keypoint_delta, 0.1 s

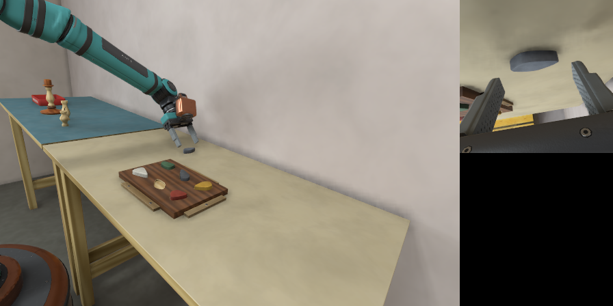R -136 288 882, 51 74 -44, 65 0 76, 74. Camera 327, 3 34 94, 100 -9 0

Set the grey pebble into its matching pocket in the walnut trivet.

R508514493500500499500500499
